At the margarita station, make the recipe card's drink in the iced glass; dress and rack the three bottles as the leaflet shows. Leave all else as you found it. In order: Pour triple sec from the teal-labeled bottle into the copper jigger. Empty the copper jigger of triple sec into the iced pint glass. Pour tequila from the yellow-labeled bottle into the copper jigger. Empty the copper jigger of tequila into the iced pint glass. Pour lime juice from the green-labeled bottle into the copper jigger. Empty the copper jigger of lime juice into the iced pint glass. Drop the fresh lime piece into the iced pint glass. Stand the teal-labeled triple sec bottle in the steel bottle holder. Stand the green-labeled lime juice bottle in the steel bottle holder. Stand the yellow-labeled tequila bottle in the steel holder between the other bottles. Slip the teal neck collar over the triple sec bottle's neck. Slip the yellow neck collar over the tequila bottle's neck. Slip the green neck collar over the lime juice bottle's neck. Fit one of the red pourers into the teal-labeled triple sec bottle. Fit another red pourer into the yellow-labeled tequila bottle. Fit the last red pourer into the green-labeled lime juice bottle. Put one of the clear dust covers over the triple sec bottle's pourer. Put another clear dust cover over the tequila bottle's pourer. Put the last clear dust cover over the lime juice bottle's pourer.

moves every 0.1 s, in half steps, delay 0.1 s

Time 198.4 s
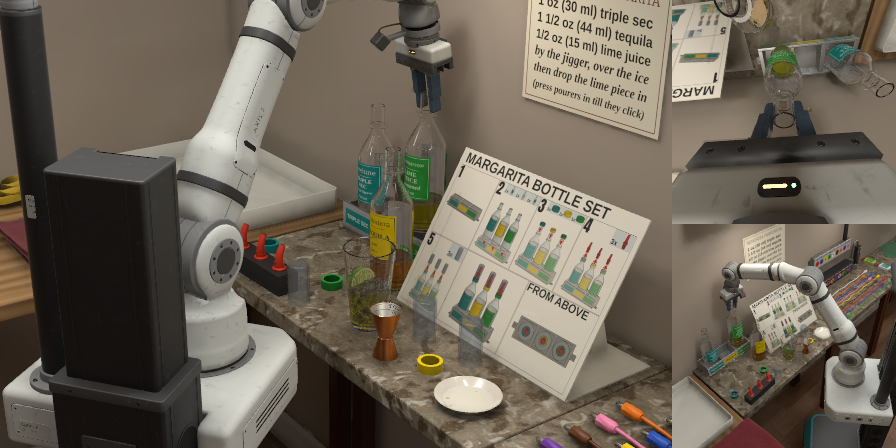C523 R546637723514599509444500583028e482570643

R523498493
hold
hold
hold
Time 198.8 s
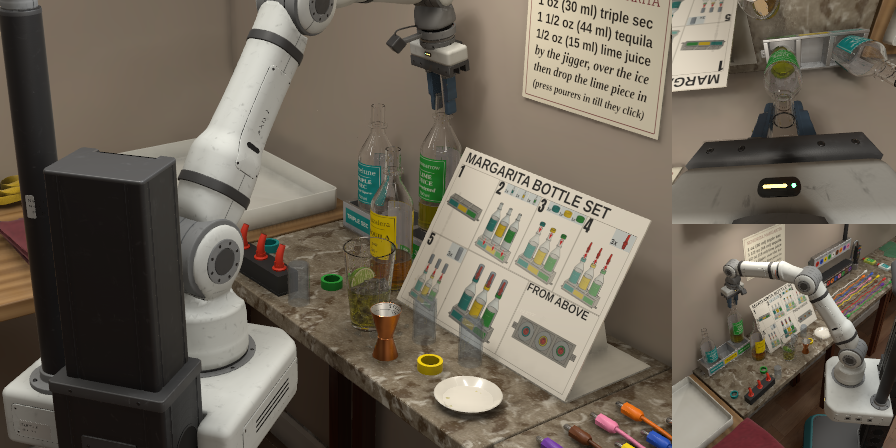C523 R550638722514598510444500583028e486572644

R500494498
hold
hold
hold
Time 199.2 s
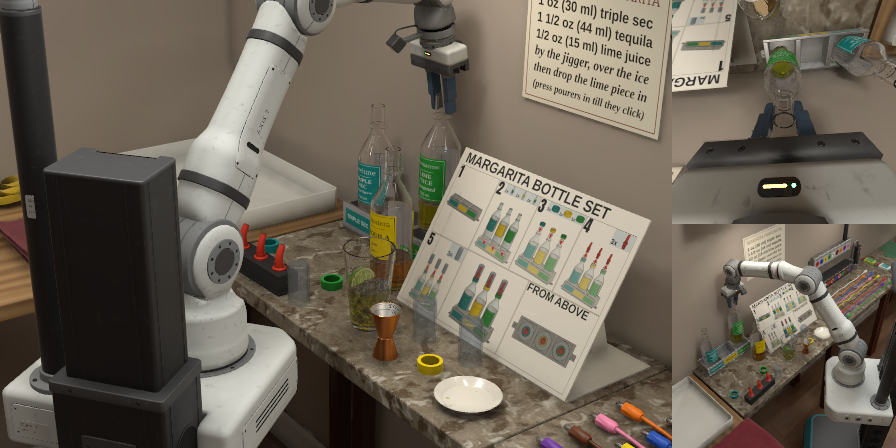C523 R550638722514598510444500583028e486572644

hold
R493506495
R490520494
R490534494
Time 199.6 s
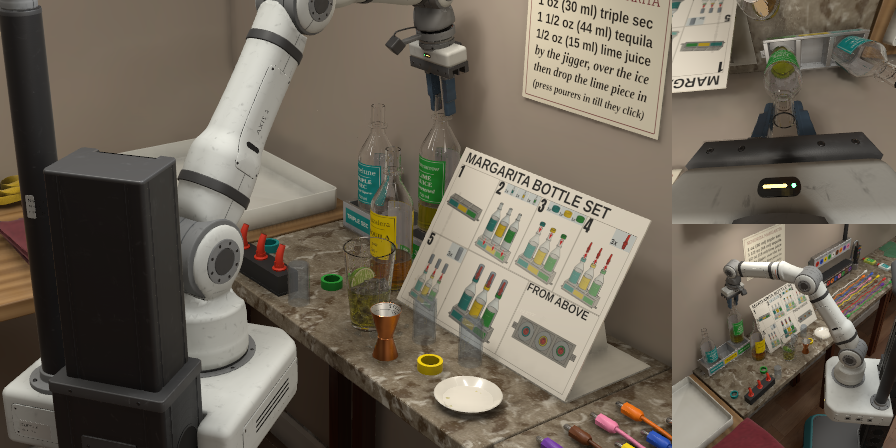C523 R550639722514598510444500583028e485572643

R495542497
R500550498
R500550498
R500540498
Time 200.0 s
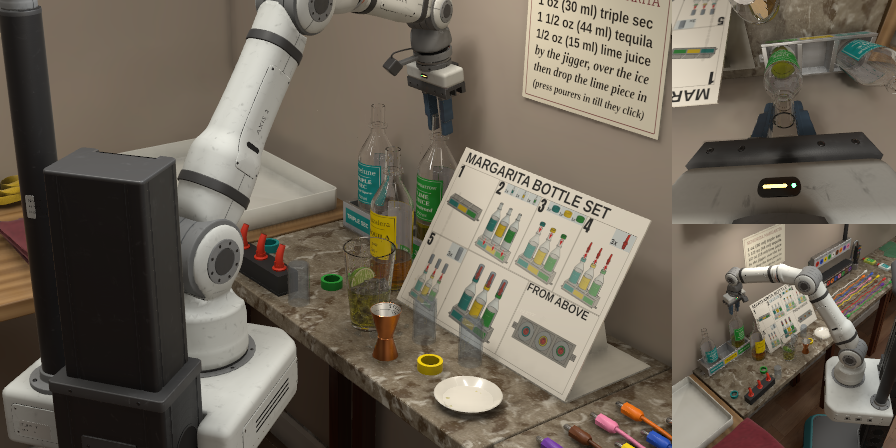C523 R549649722514598510444499583028e485572644

R498526498
R498510498
R500500498
R500498498
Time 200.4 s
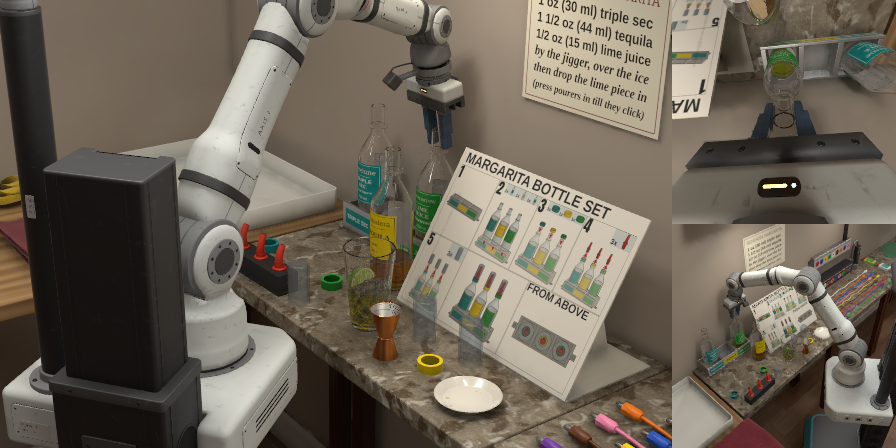C523 R549654722514598510444500583028e486573645

hold
R500496500
hold
hold
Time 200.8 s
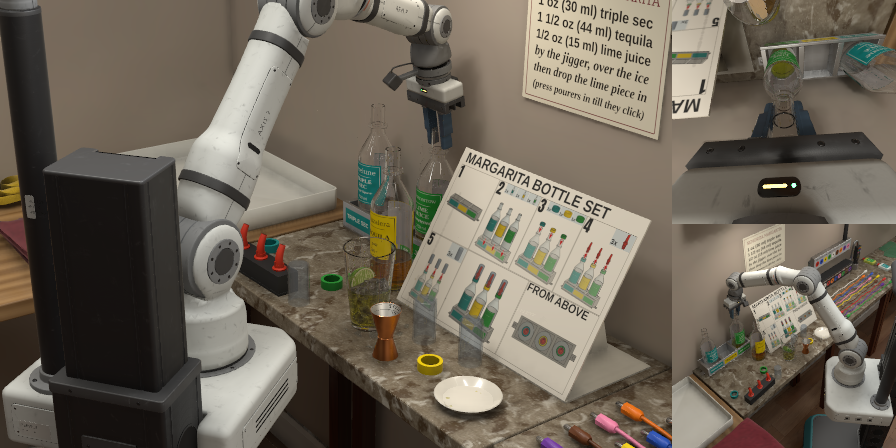C523 R549654722514598510444500583028e486573645

hold
R500500498500500500516
hold
hold
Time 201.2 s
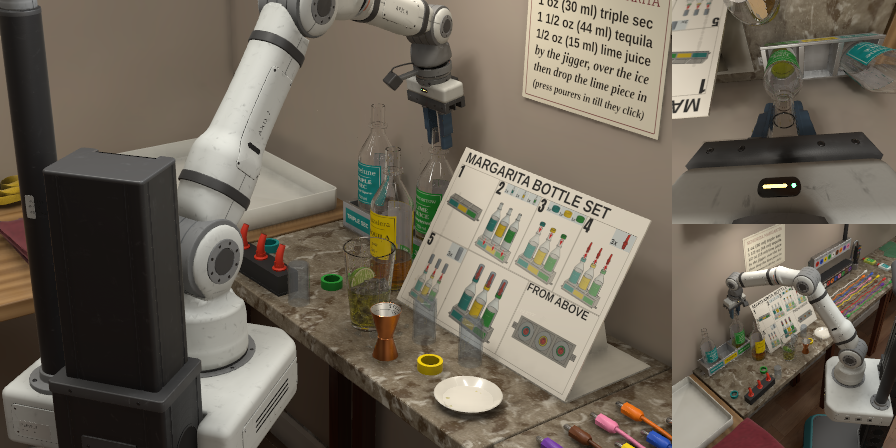C523 R549654722514599510444500583028e486573645

hold
hold
hold
hold
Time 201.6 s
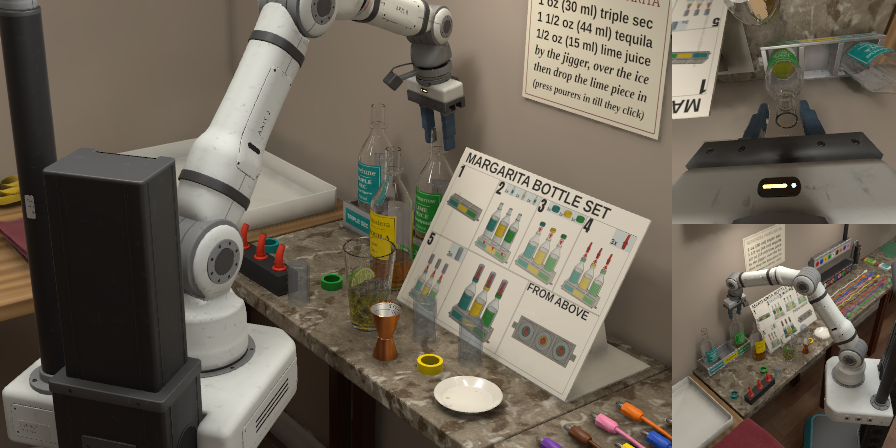C523 R549654721514599510444500583044e486573645

hold
hold
hold
hold
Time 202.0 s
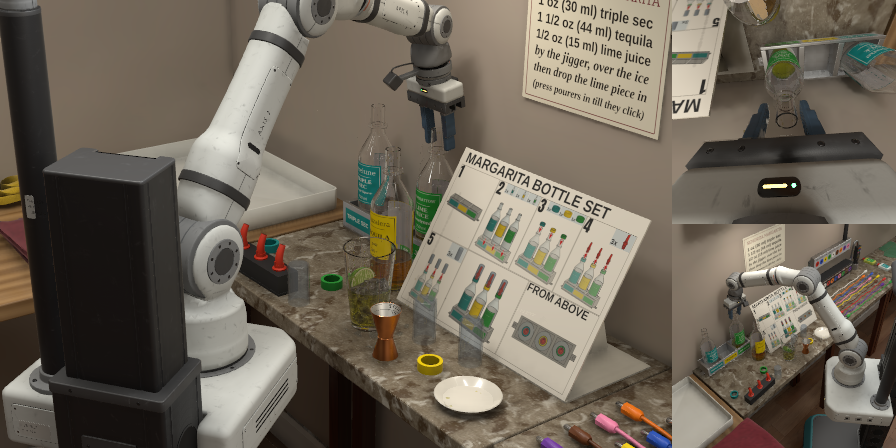C523 R549654721514599510444500583044e486573645

R500500500
hold
hold
R500480500
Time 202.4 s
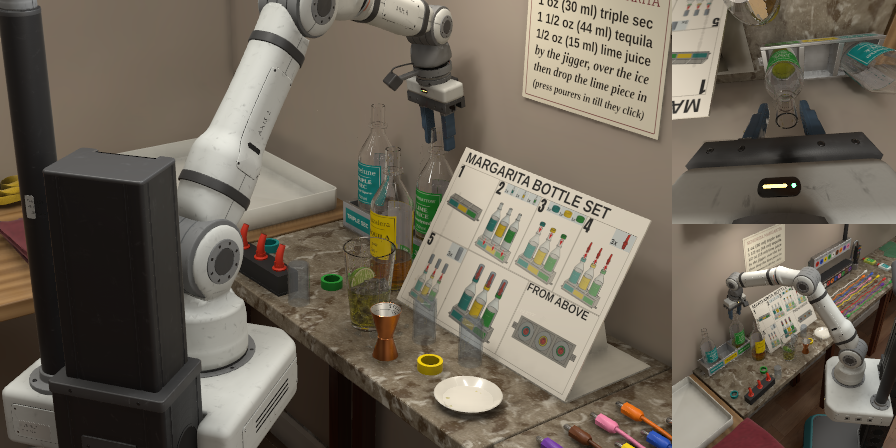C523 R549654722514599510444500583044e486573645

R498460498
R490444490
R478444476
R454456449
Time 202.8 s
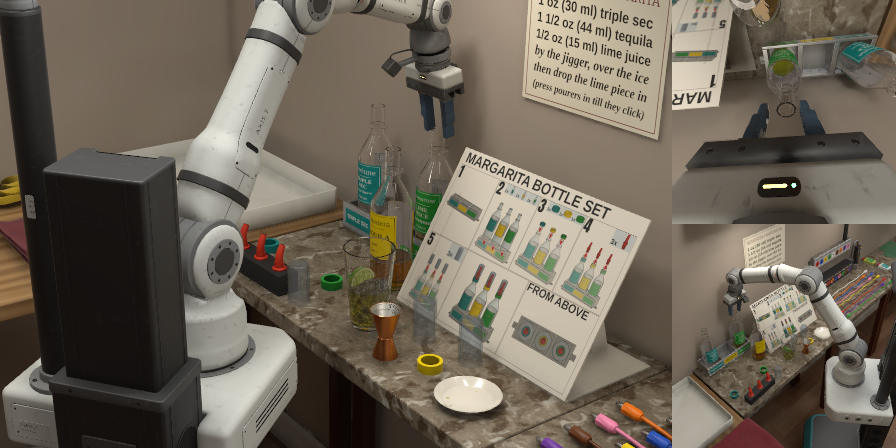C523 R548646720514599510444500583044e485572643

R429474422498500500500
R418484408
R421488413500500500500
R440494434
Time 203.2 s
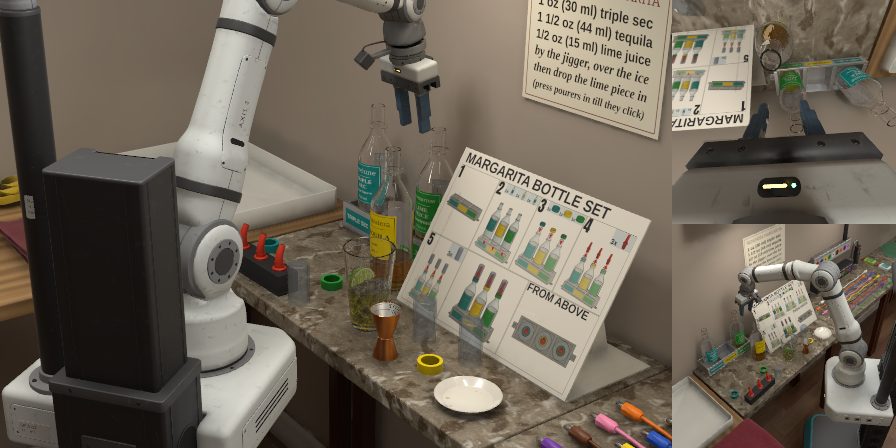C523 R534641705514598510444500583044e474562630

R459496456
R481498478
hold
hold
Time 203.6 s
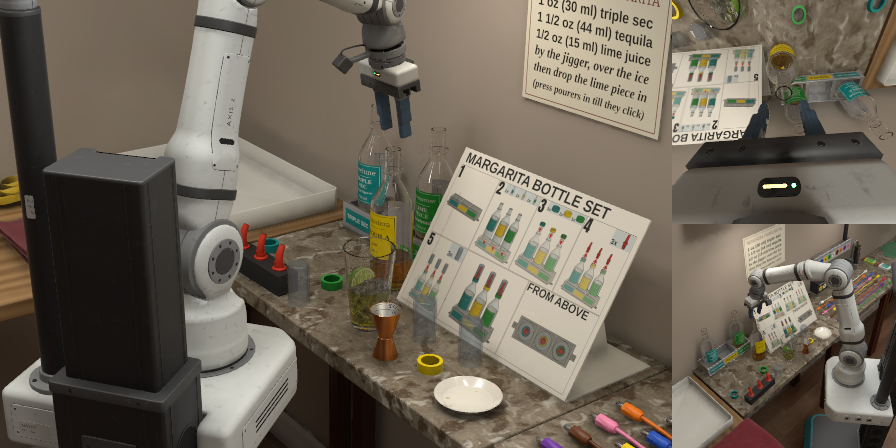C523 R527641697514598510444500583044e466557620

hold
hold
R500516500
R500534500
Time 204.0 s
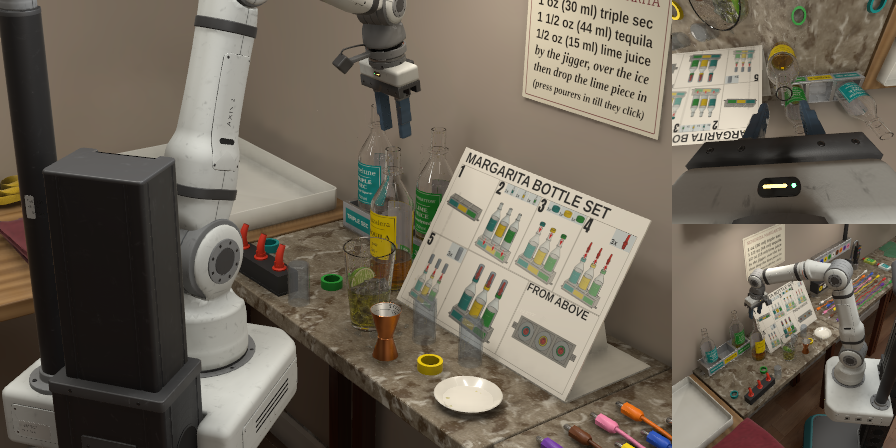C523 R527641697514599510444500583044e466557620

R500554500
R500562500
R498558500
R498544500
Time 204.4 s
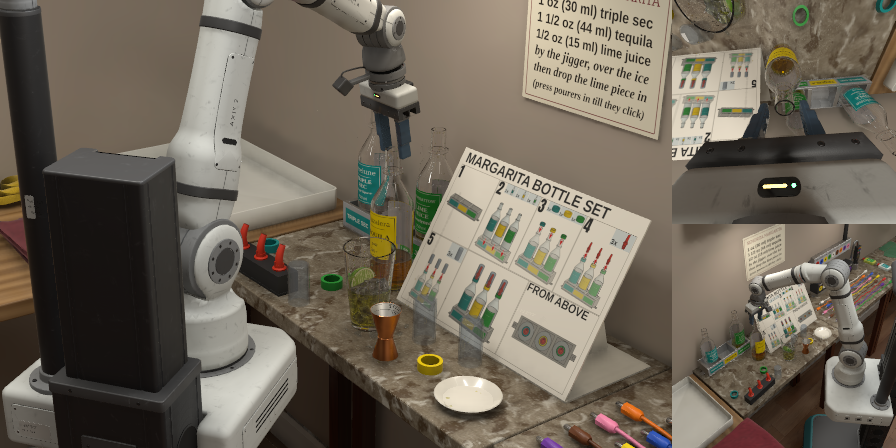C523 R527652697514599510444500583044e468558622

R500522500
hold
hold
R500500500500500500460
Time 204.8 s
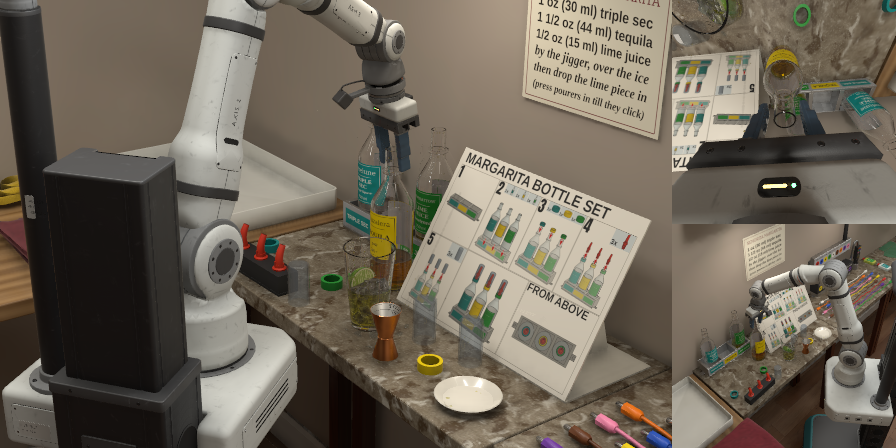C523 R527656697514599510444500583044e469559624

R500500500500500500460
R500500500500500500460
R500498500500500500460
R500500500500500500466
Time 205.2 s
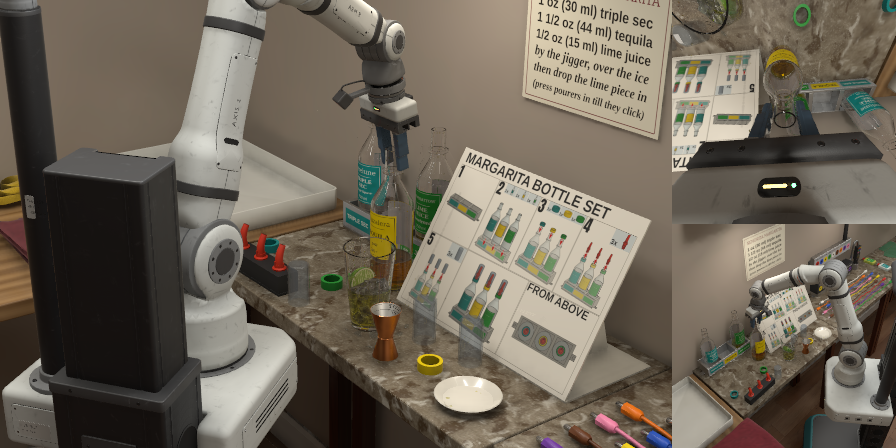C523 R527656697514599510444500583034e469559624

hold
hold
hold
hold
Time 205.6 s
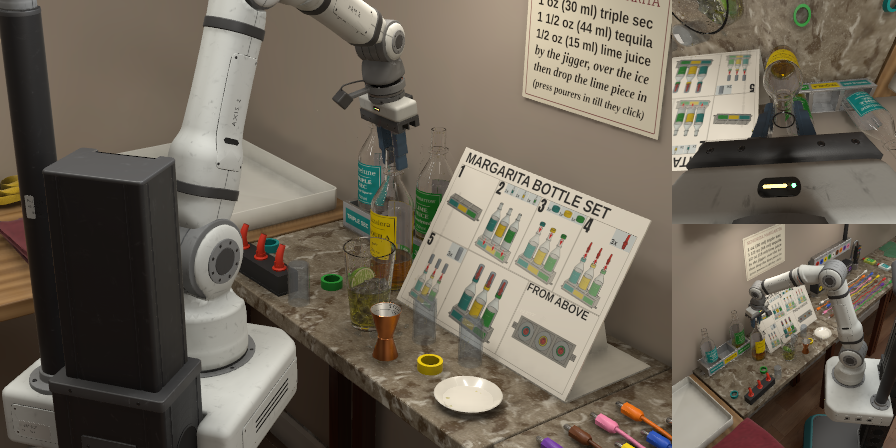C523 R527656697514599509444500583028e469559624

hold
hold
hold
R498482502
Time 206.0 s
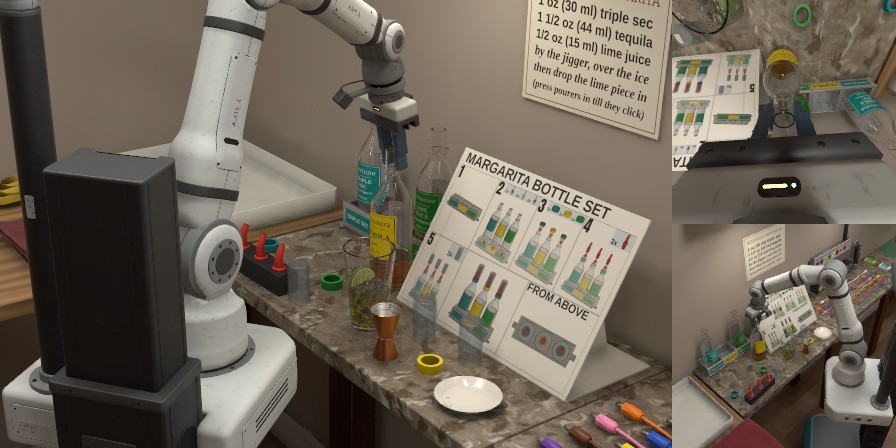C523 R527656697514599509444500583028e469559624

R498462509
R496438536
R492422565502498498500
R490422592502496498500
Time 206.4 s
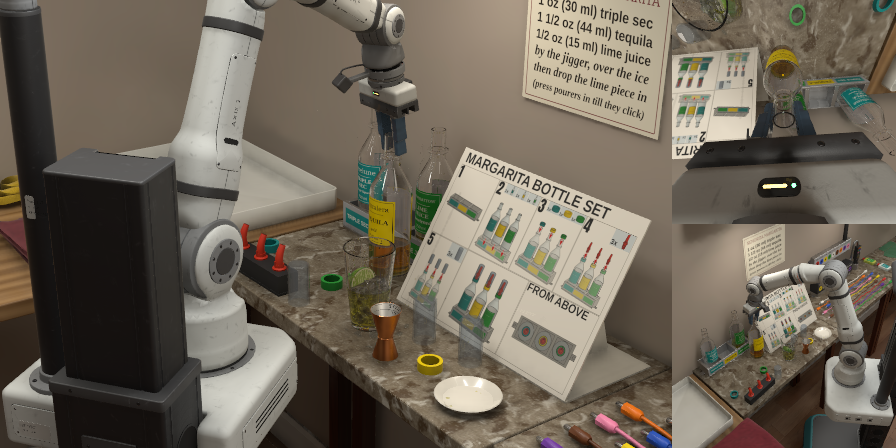C523 R526648701514599509444500583028e469559625

R495432606504494499500
R508452615
R521472618
R537494610
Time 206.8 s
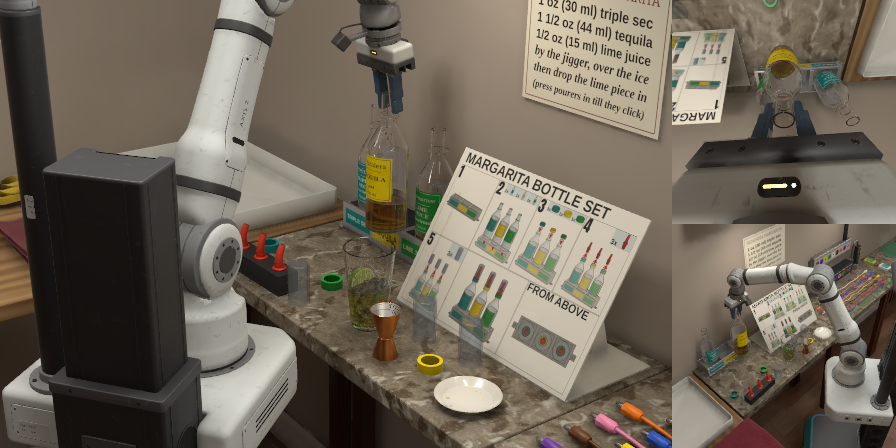C523 R526637720513599510441500581028e472564636

R546506594502502498500
R543508564502506498500
R532506540
R516500517
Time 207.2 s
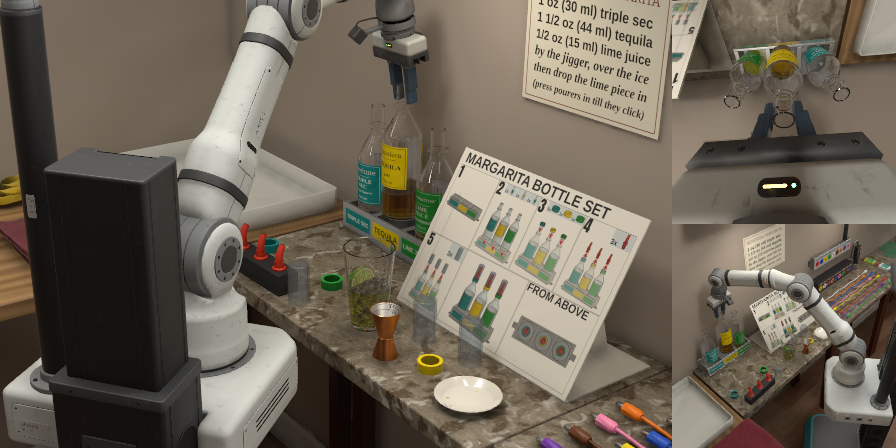C523 R535638741514599509443500582028e481576653

hold
hold
hold
hold
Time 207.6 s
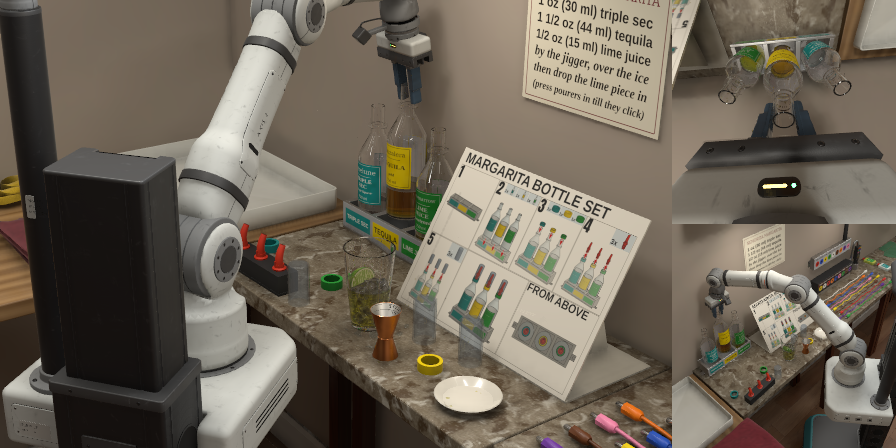C523 R536638742515598510444500583028e482579656

hold
hold
hold
hold
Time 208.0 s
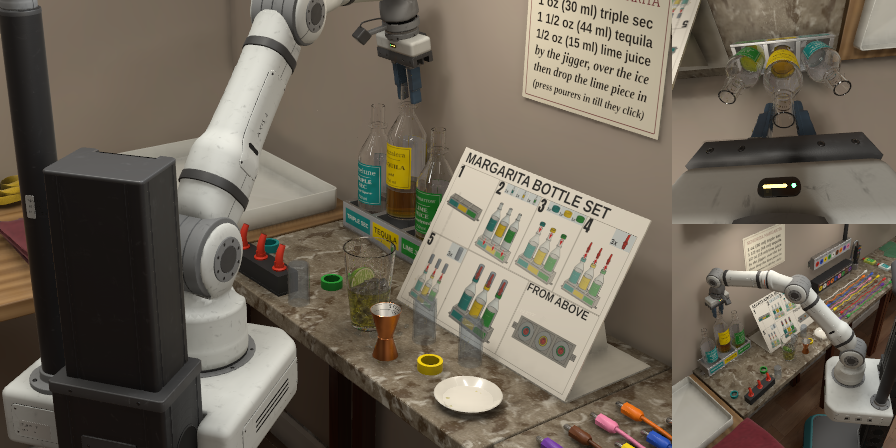C523 R536638742515598510444500583028e482579656

R498508500
R498522500
R498536500
R500542498
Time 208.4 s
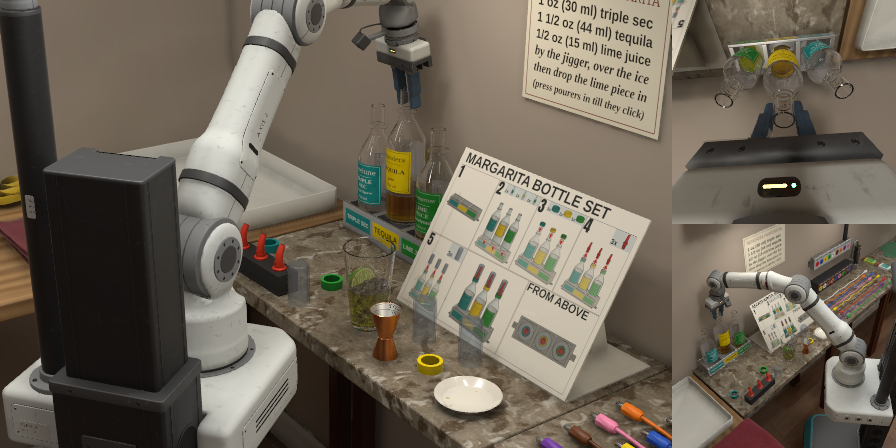C523 R536641742515598510444500583028e482579656

R500548498
R499548496
R497538497
R498524498498502502500
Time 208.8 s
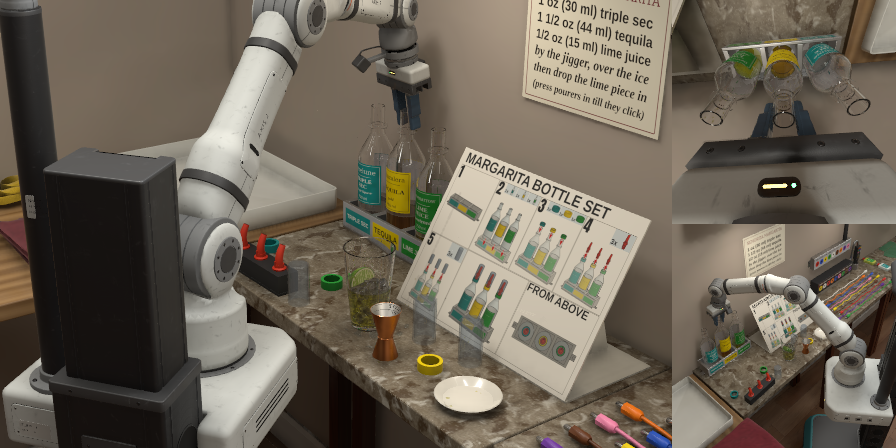C523 R536652742515598510443500582028e483580657

R498510498
R500500498500500500500
hold
hold
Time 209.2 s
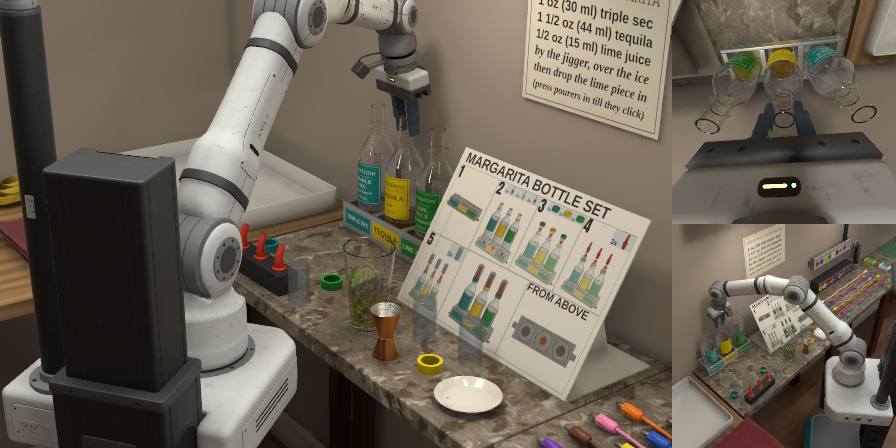C523 R536654742515598510444500583028e483580657

R500496500
hold
hold
hold
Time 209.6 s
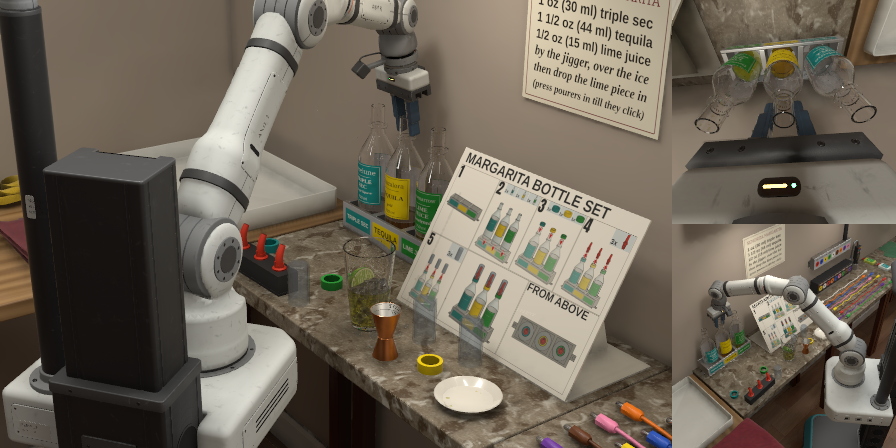C523 R536654742514598510444500583028e483580657

R500500498500500500516
hold
hold
hold
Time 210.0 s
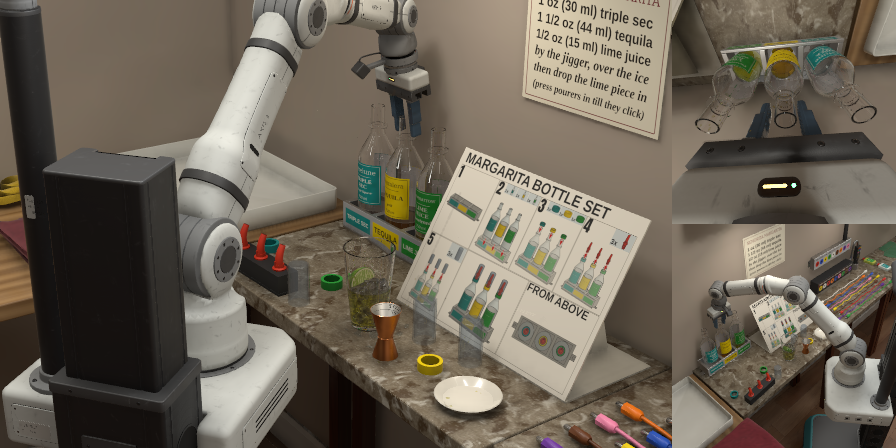C523 R536654742514598510444500583042e483580657

hold
hold
R500482500
R498464500500502500510
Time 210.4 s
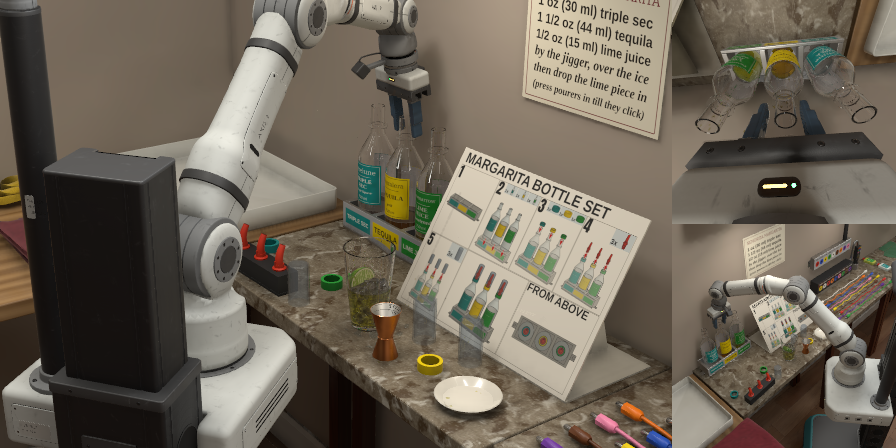C523 R536654742514598510444500583044e483580657

R487454495498508498500
R467464489494518499500
R438502487491534498500
R413544487489548496500
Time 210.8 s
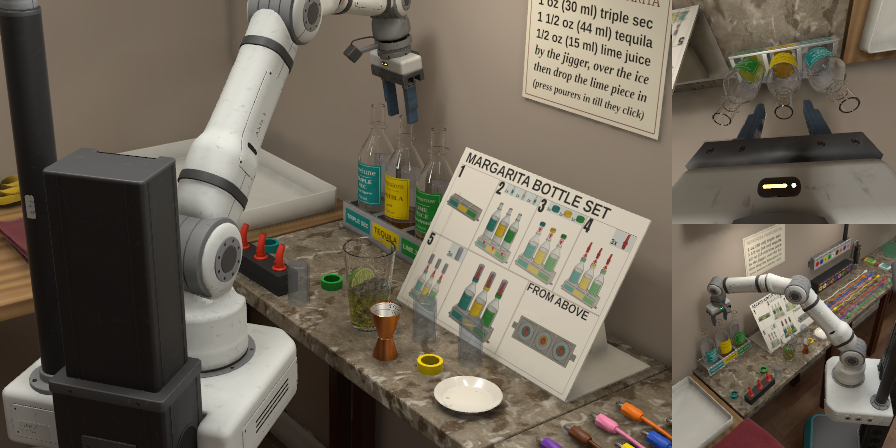C523 R532647741516599506451502587054e481579656

R400576492489552496500
R398584501493548495500
R398590503497546495500
R398590501498544492500
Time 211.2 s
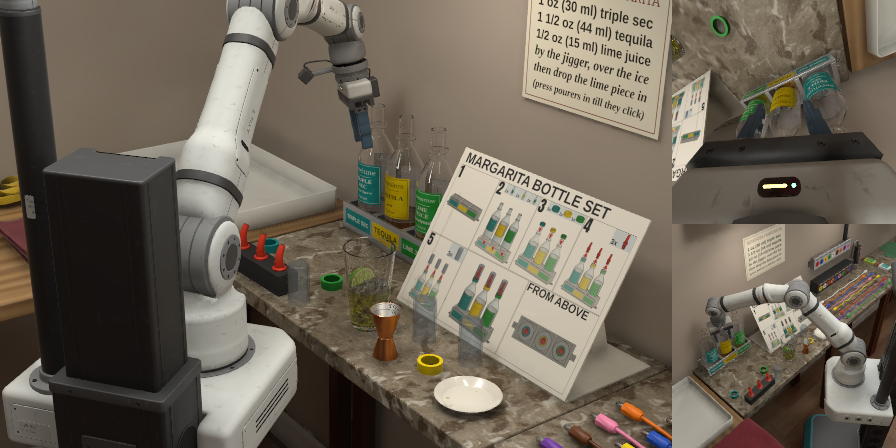C523 R512662740519598494484509598054e472578659

R397588497500544492500
R396586495502542491500
R396584493504540491500
R395584489504540489500
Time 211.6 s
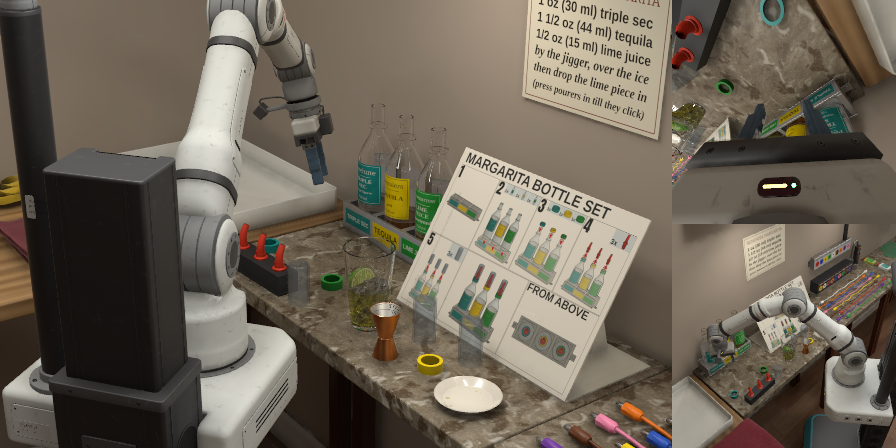C523 R493678740522597489511509599054e463581665

R399580488506538488500
R407572488508534490500
R430554491506526492500
R456536494505516495500
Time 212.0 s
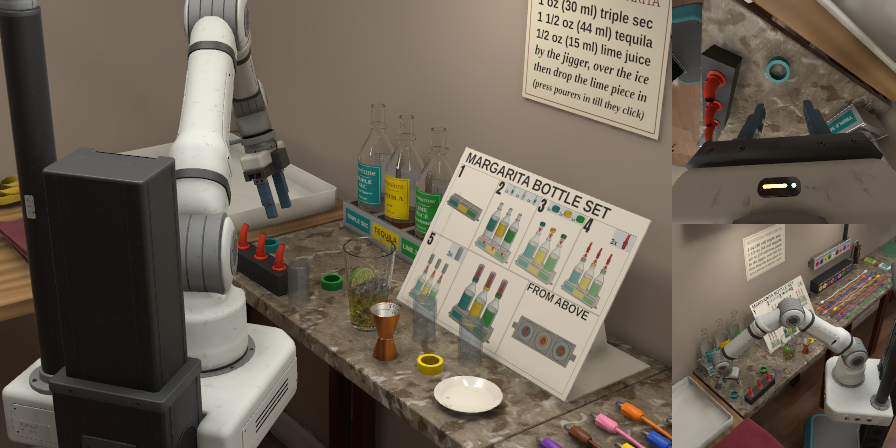C523 R471696737527595487539502592054e453585670

R479518497502508498500
hold
hold
hold
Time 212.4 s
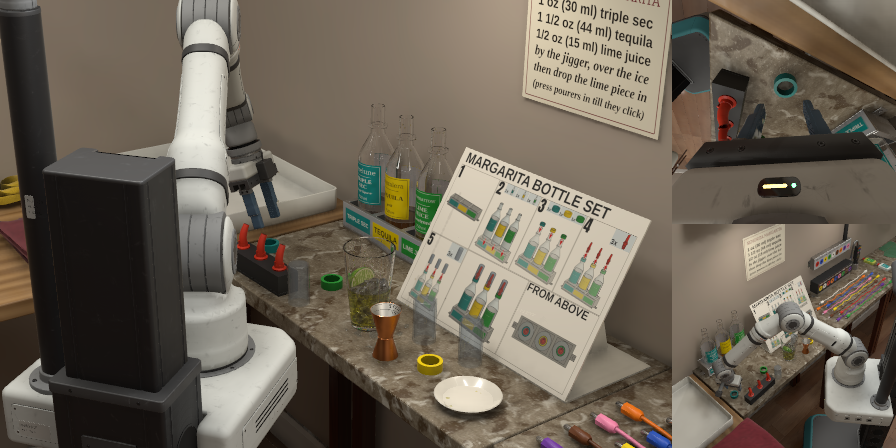C523 R467699737528595486544500590054e450587672

hold
R502514502
R505532503
R507550503
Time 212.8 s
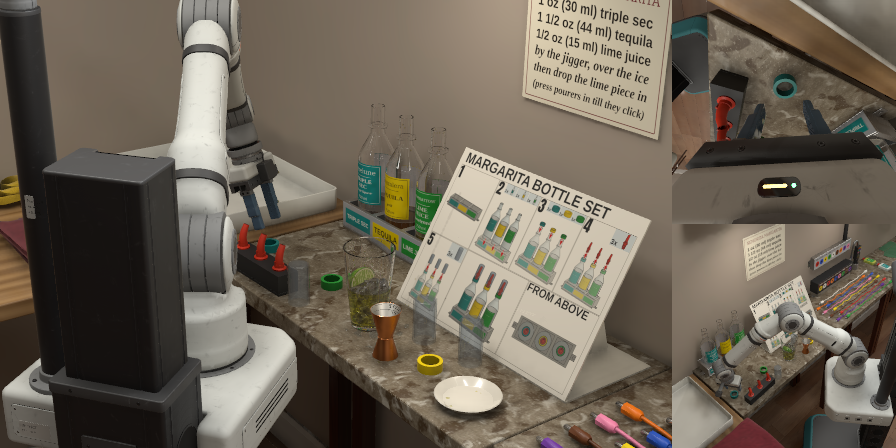C523 R467701737528595486544500590054e450587673

R504558501
R502552500
R500540500
R500520500
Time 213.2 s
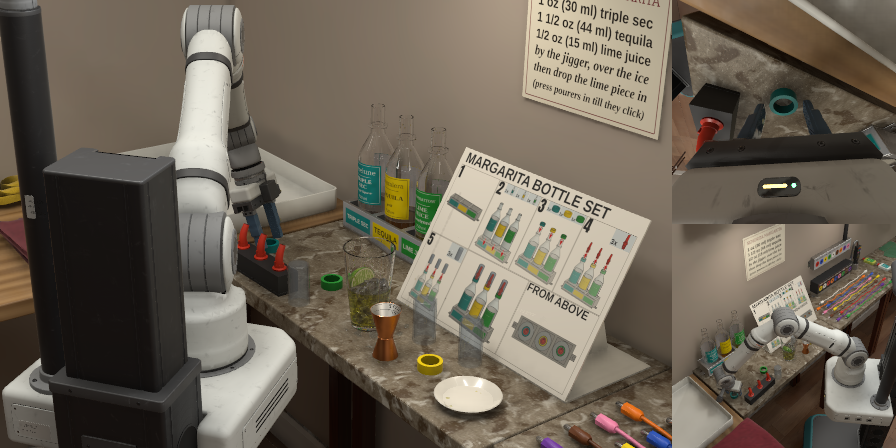C523 R468711738528595486544500590054e450593677

R500506500
hold
R500500500500500500495
hold
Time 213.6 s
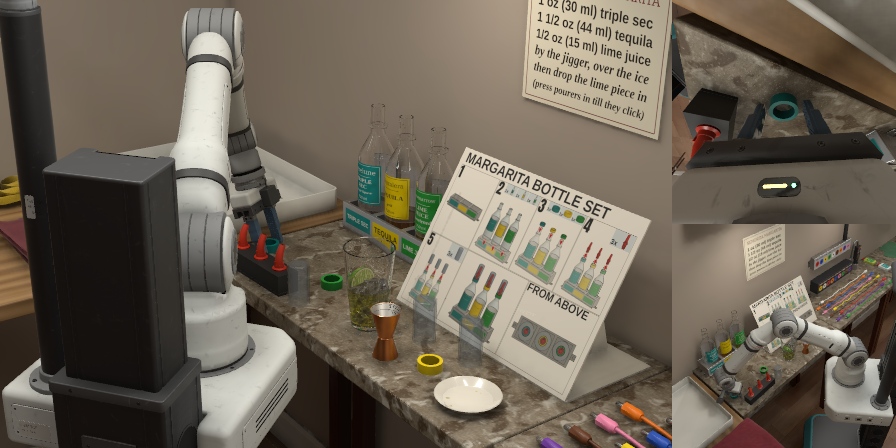C523 R468713738528595486544500590054e450595678

R500500500500500500495
R500498500500500500495
R500498498500500500495
R500500500500500500495
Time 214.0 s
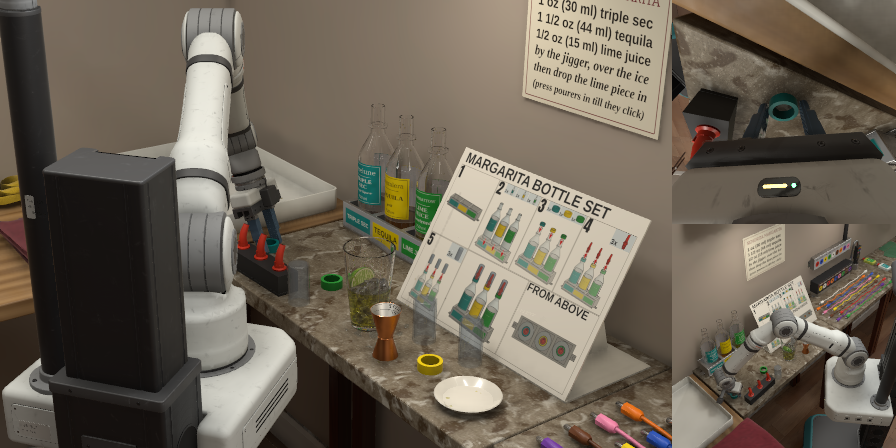C523 R468713738528595486544500590042e450595678

R500500500500500500495
hold
hold
R500500498502500500495
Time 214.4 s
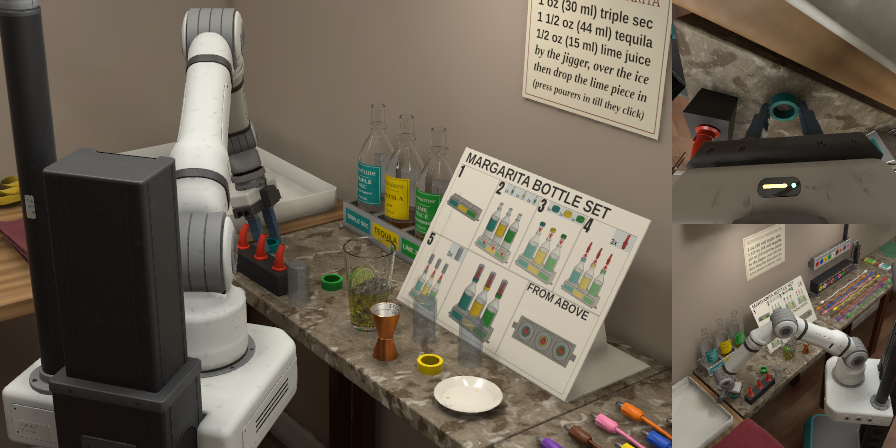C523 R468713738528595486544500590040e450595678

hold
hold
hold
R502482502
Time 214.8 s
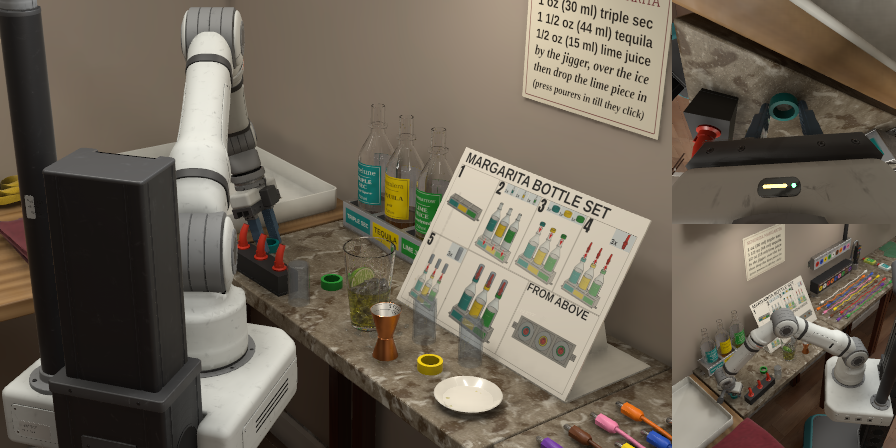C523 R468713737528595487544500590040e450594678

R509458504498496502500
R531430509497486503500
R555416516495476503500
R573404522495468505500
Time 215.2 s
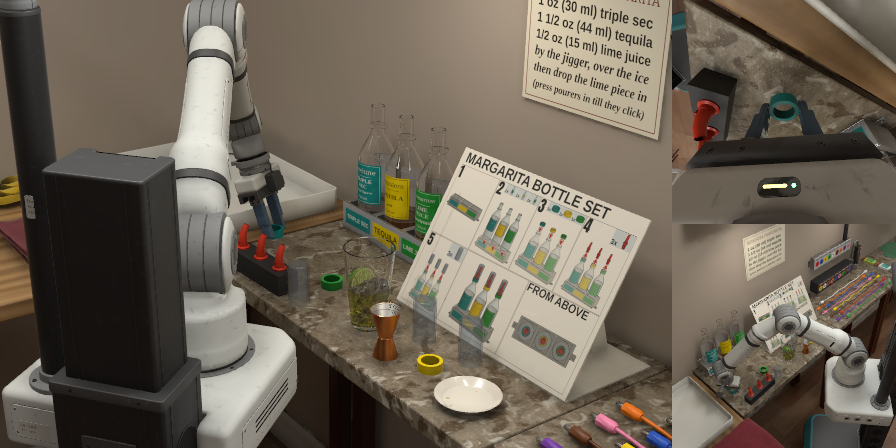C523 R472703739528595487538502593040e452591675

R581400525495464505500
R585400524495462503500
R587400523495460503500
R583398524497460503500
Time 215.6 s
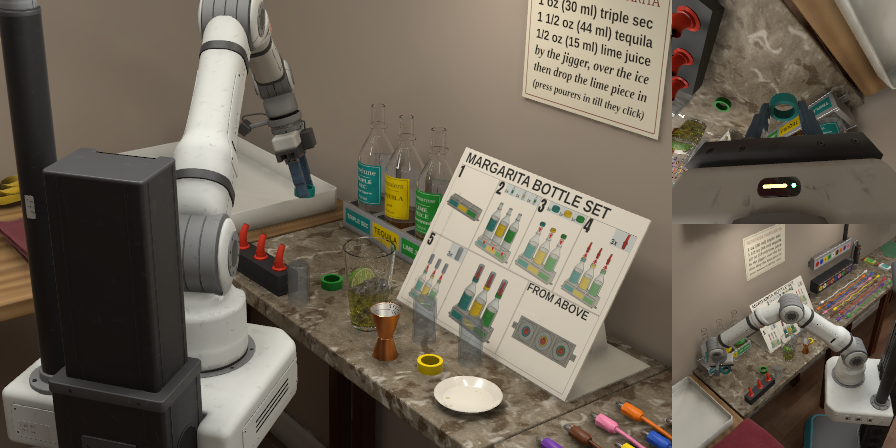C523 R488683743527596490513506599040e459584669

R579394523499460504500
R569388523499460504500
R560384528501458504500
R555384537505456503500
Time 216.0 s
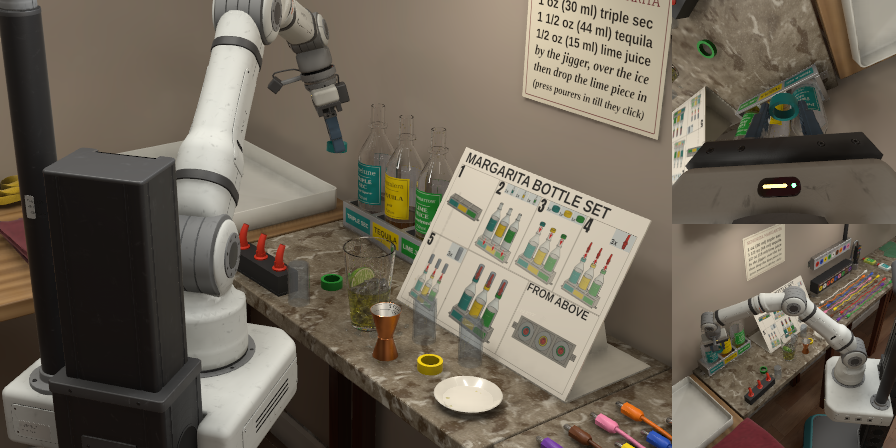C523 R504661748526596496485508599040e466581665

R555388543509454502500
R564404549510454500500
R570422548511458495500
R560446540511470493500
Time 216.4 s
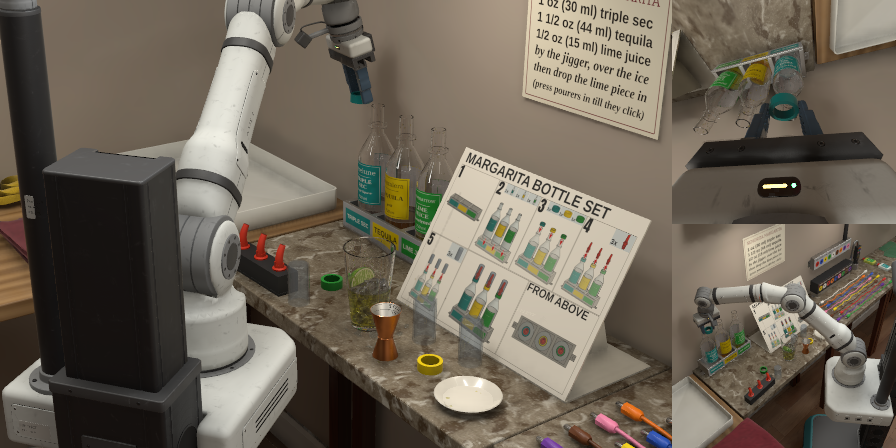C523 R514642756524597508458503591040e471581664

R539464528509480494500
R520482514
R507494505502496498500
hold
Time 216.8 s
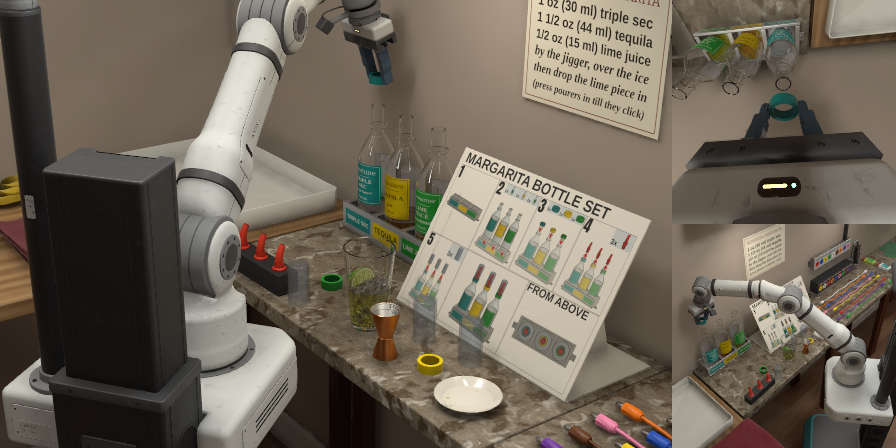C523 R523633762525595517444500583040e475585666

hold
R498510500497500505500
R500524500492500512500
R500540502487500517500
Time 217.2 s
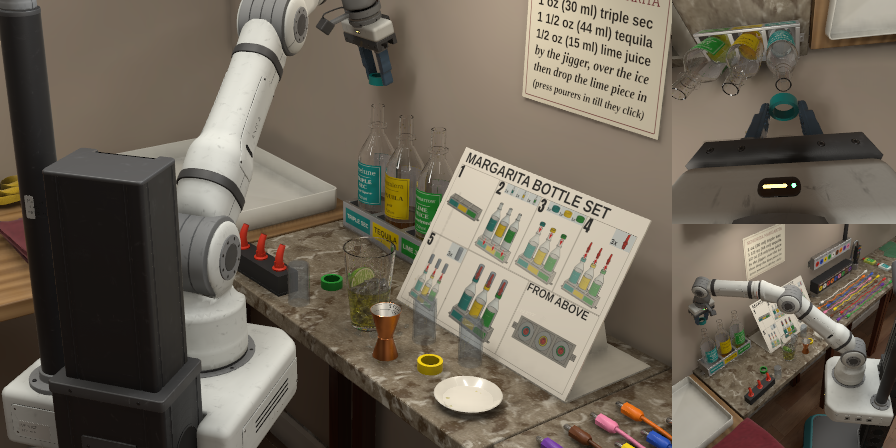C523 R523634762525595517444500583040e476585666

R500544502486500520500
R500542500489500517500
R502534500494500510500
R500520498
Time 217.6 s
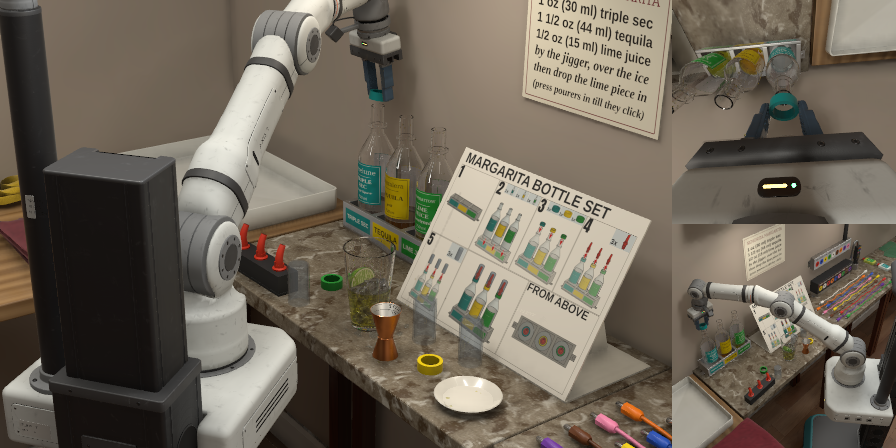C523 R523643762512599508444500583040e480595672

R498510498
R495506497
R495504495
R495504497502500498500
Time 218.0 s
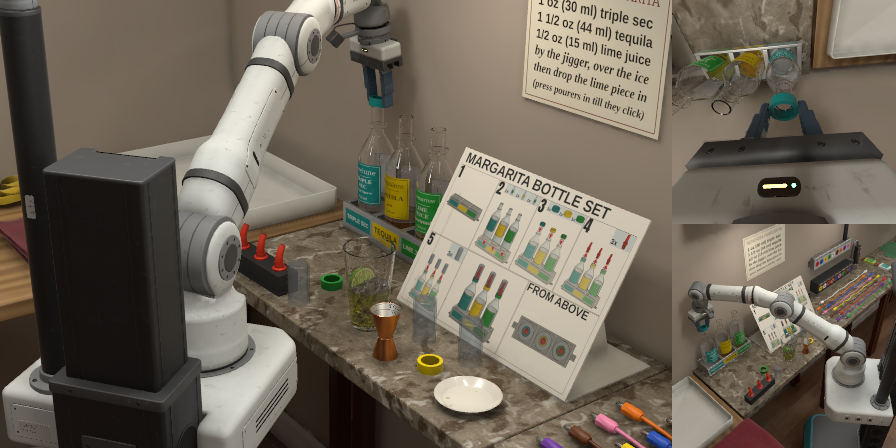C523 R523646762512599508444500583040e481595673

R498504498505500493500
R500508498509500486500
R500510500512500481500
R500506500509500486500
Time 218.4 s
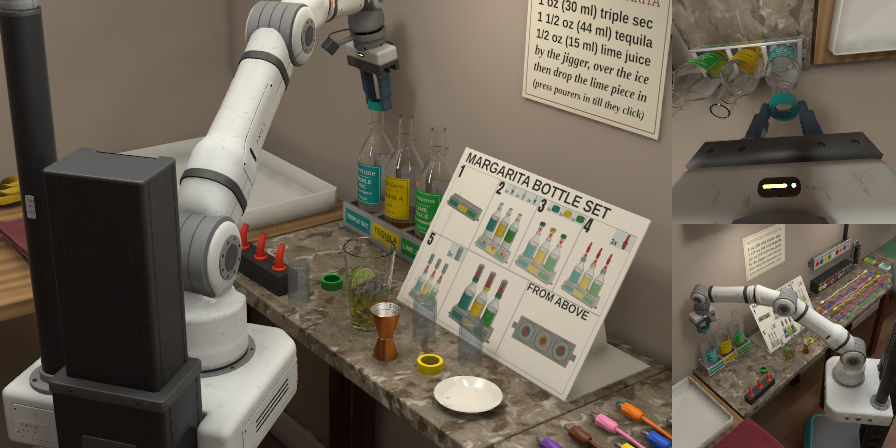C523 R522647762518598512444500583040e478590670

R500502500505500495500
hold
hold
R500508498502500498500
